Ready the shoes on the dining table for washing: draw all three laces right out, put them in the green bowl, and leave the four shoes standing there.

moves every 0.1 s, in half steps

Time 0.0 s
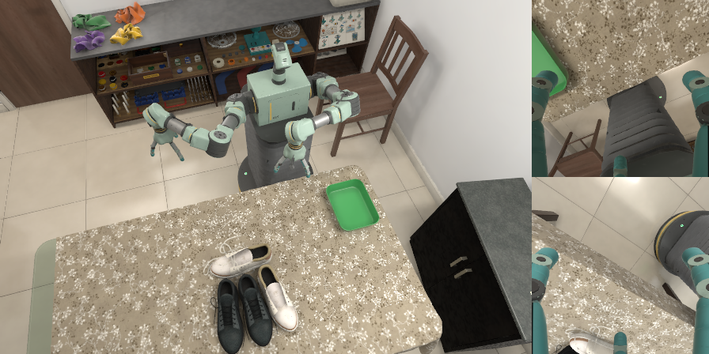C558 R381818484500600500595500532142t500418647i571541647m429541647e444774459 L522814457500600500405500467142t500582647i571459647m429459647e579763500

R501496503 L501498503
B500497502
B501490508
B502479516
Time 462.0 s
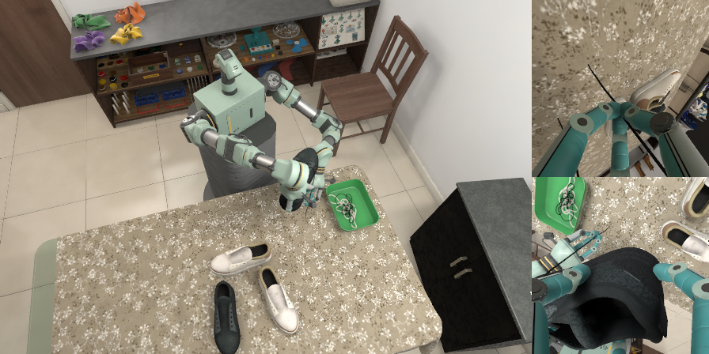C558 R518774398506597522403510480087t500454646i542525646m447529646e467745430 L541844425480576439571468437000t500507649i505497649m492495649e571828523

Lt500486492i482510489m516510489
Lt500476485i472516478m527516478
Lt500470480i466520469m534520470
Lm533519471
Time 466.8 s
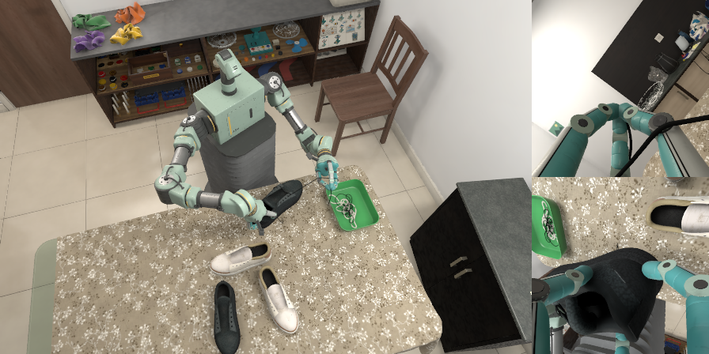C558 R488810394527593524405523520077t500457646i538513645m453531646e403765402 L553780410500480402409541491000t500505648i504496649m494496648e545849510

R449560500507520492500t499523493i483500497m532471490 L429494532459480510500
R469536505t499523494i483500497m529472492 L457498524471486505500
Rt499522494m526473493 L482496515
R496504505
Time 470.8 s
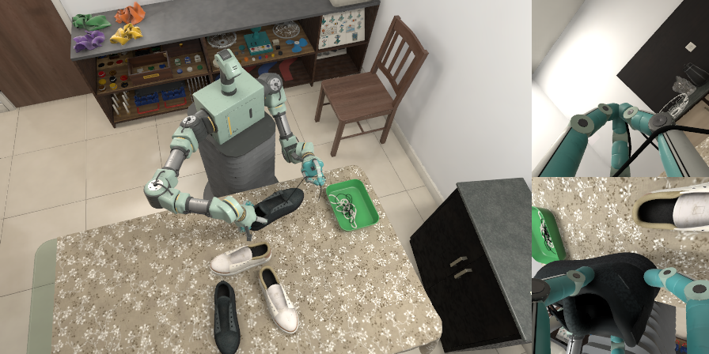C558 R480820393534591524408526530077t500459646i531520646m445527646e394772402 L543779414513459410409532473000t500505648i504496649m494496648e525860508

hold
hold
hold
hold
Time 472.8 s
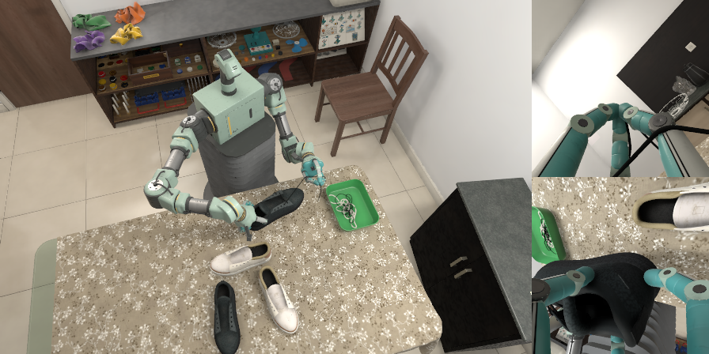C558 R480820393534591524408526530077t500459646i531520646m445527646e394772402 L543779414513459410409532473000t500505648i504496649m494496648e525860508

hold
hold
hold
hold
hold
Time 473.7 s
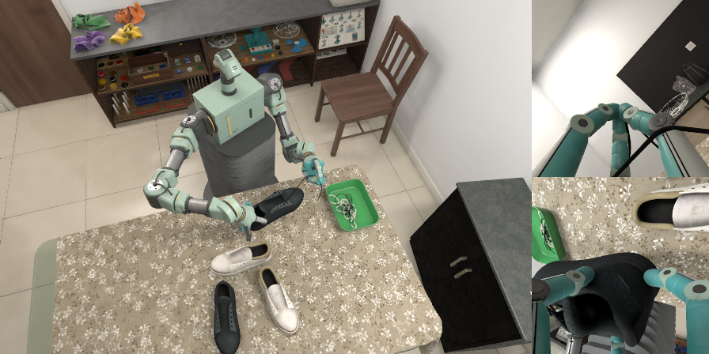C558 R480819393534591524408526530077t500459646i531520646m445527646e393772402 L543779415513460409409532473000t500505648i504496649m494496648e526859508

R493496502 L518484510
R493496502 L518484510504498499500
R491498501 L517482512504500499500
R492498499499502502500 L515482511504500499500
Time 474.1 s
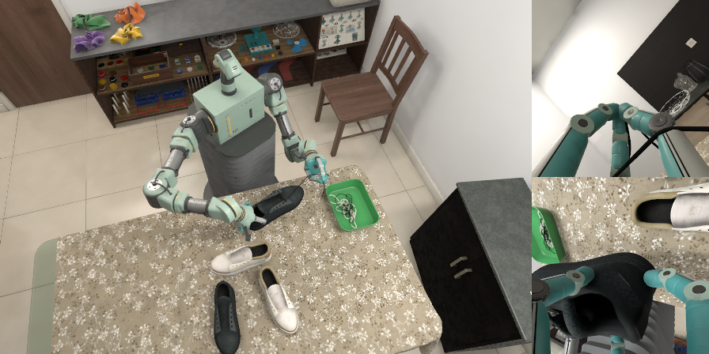C558 R479819393534591524408526530076t500459646i530521646m446527646e393772402 L546777416514461409410534472000t500505648i504496649m494496648e529858508

R492498499t499520495m535474492 L515482511
R492498499t499520495i491497498m537474491 L516484509503500499500
R492498499499500504500 L518482510503500499500
R490500499t499521494i493496498m536474491 L520482511
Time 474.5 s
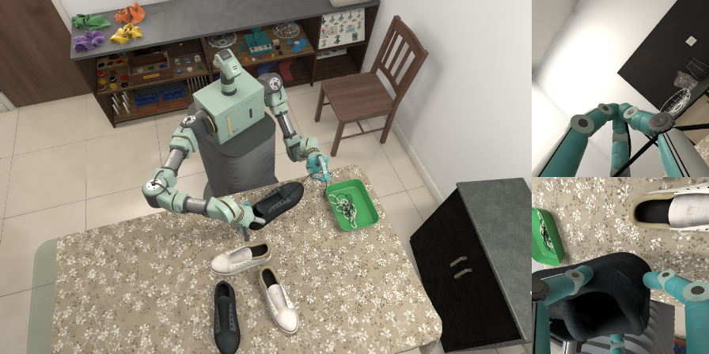C558 R478819393534591524408526530075t500457646i528521645m446526646e392772402 L547775416514462409411535472000t500505648i504496649m494496648e531856508

R490500499 L519480512504500499500
R490500499t499523494m536474491 L519480512
R488502498 L519480512505500497500
R488502498t499525494i496497499 L519480512
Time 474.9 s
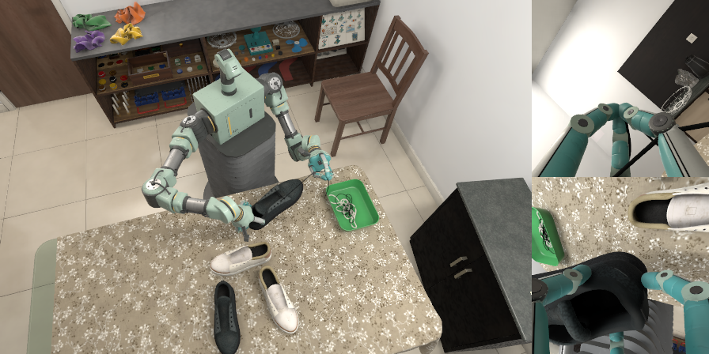C558 R477818392533591524408526530075t500455646i527519645m447524646e392771402 L550774417514463408411536472000t500505648i504496649m494497648e533855507

R488504498 L521480513t500472481
R488504498t499525494i497497499 L521478513503502499500
R486504498 L521480513504502499500
R486504498t499525493i497497499m536476490 L521478513505502497500
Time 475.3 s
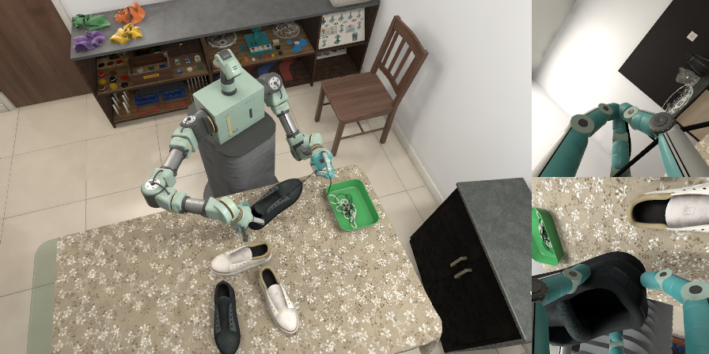C558 R477818392533591524408526530075t500454646i527518645m447524646e391772402 L551772418514464408412537472000t500505648i504496649m494497648e536853507

R484504497 L521478513
R486504498 L520478515
R486504498t499527493i498498499 L523478514
R486504498 L523478514504502499500
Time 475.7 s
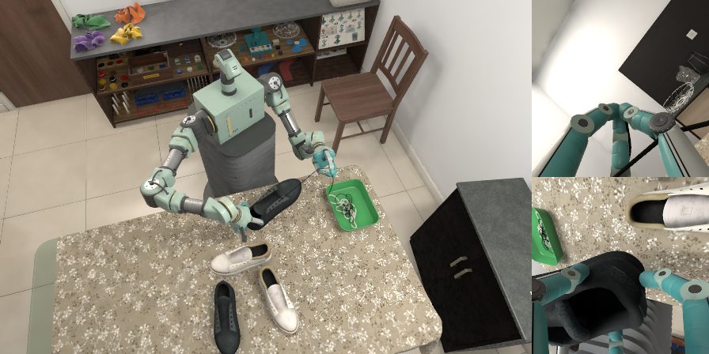C558 R476818392533591524408526530074t500453646i527517645m448523646e390772403 L554770419514465407412539472000t500505648i504496649m494497648e539851507

R486504498 L521478513505504497500
R484504497499500504500t499527494i499497500m535477491 L521478513
L521478513505504497500
R484504497t499526494m534477491 L521478513
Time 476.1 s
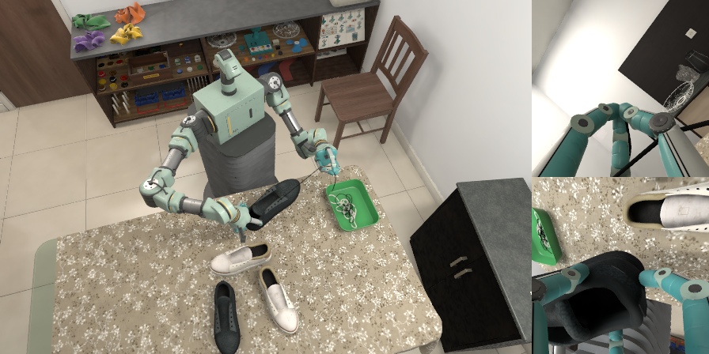C558 R475818391533591524408525530075t500453646i528516645m448523646e389772403 L555768419513466407413540473000t500505648i504496649m494497648e543849508

R487504496 L521478513505502497500
R485504495 L521478513
R485504495 L521478513
R485504495 L522478516504502499500
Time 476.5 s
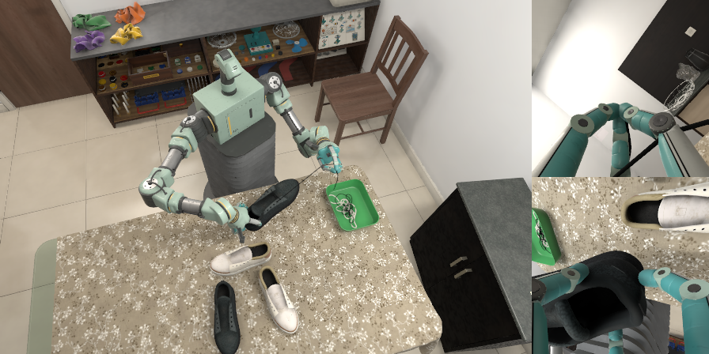C558 R473818391533592524408525530075t500452646i528515645m448522646e389772403 L557766420513467407413542473000t500505648i504496649m494497648e545847508

R484504497t499527493i499497499 L522478516
R486504498 L520478515504502499500
R484504497 L521478513503502497500
R484504497 L521478513
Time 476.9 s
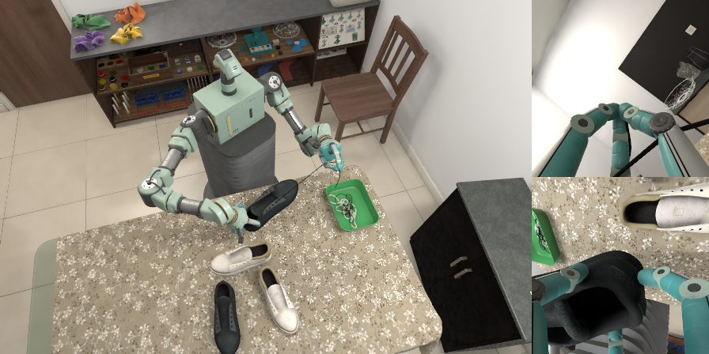C558 R472819391533592523408525530074t500452646i529514645m448522646e388772403 L559764421514468406414542473000t500505648i504496649m494497648e548845508

R485504495 L521478513
R485504495t499528493i500498500m533477491 L521478513503502499500
R485504495 L520476515
R484504497t499528494 L521476513503500499500
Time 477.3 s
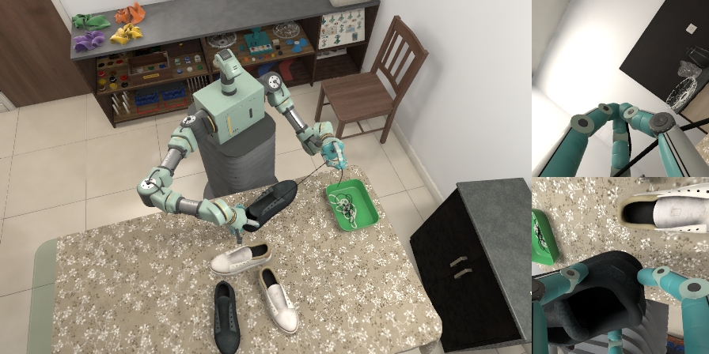C558 R471819390533592524408525530075t500452646i529513645m448521646e387772404 L561762422513468406414543473000t500505648i504496649m494497648e550843508

R484504497t499527494 L520476515
R484504497 L521476513505502497500
R484504497 L520478515
R485506495 L520476515505502497500
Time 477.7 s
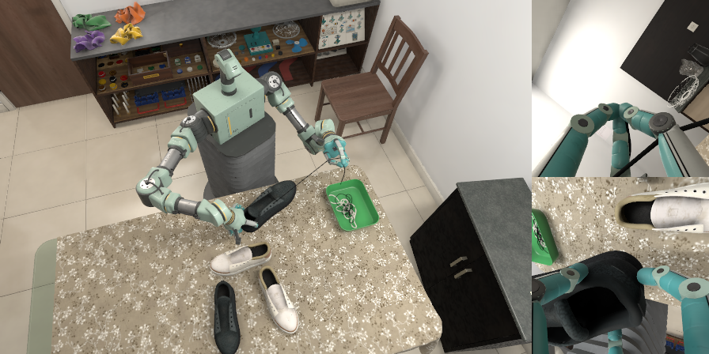C558 R470819390533592524408525530075t500451646i529513645m448521646e386772404 L563760422514468406415544472000t500505648i504496649m494497648e553841509

R485504495 L520476515
R485504495 L519476512503500499500
R485504495 L519476512
R485506495499500502500 L519478512
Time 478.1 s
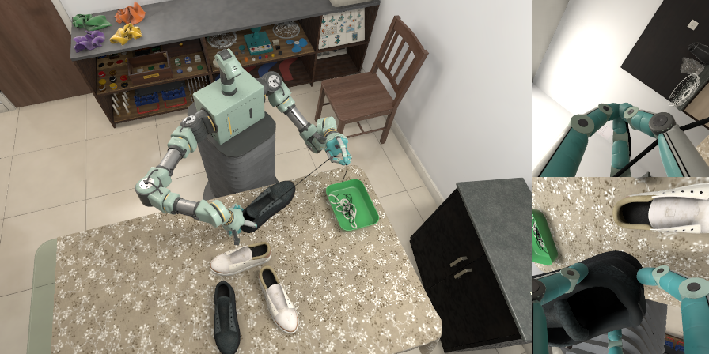C558 R469819389533592524408525530075t500451646i529513645m448521646e385773404 L565757423514469406415545472000t500505648i504496649m494497648e555839509

L517480512503502499500
hold
Rt499527494i492498497m535480492
R494502500t499528493
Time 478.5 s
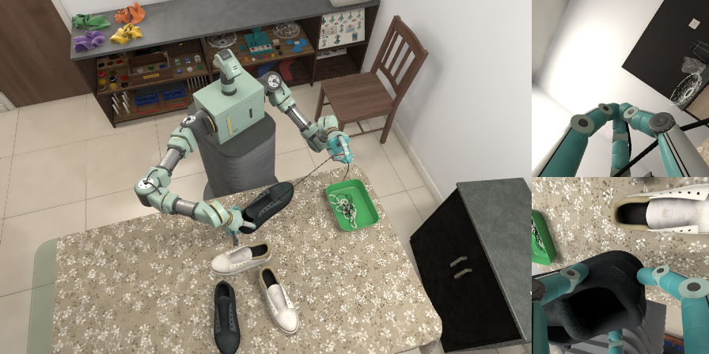C558 R468819389533592524408525530074t500452646i529513645m449522646e384773404 L566756424514469406416546472000t500505648i504496649m494497648e556837509

Rt499530492i493497497m534480492
hold
Rt499528493i493496498
hold
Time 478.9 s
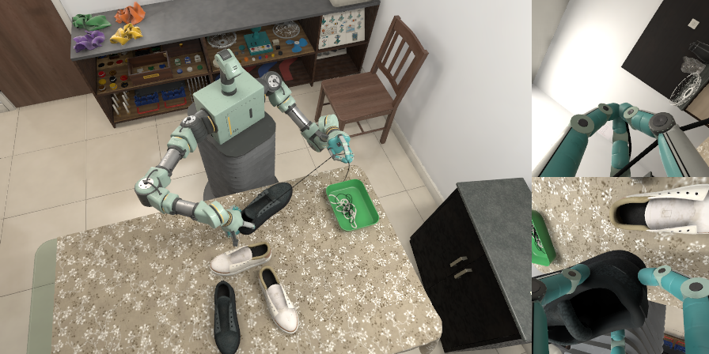C558 R467820388532592523408525530074t500454646i530513644m450525646e384773404 L566755424514469406416546472000t500505648i504496649m494497648e557837509

R497498503 L504496506
Rt499527493i492494498m533478492
hold
hold
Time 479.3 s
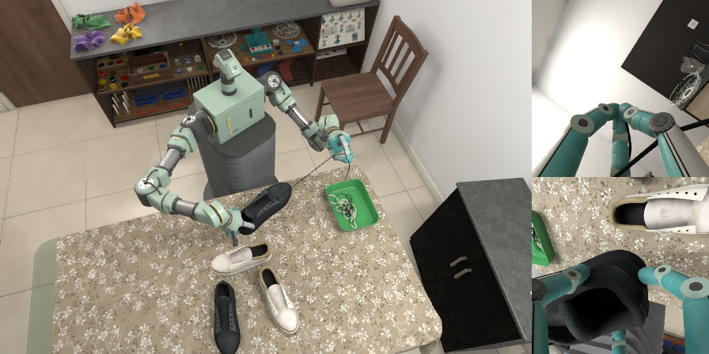C558 R467820388532592523408525530074t500454646i531513645m451526646e384773404 L566755424514470406416546473000t500505648i504496649m494497648e557837510

hold
Rt499527493i490494497m531478492
hold
hold
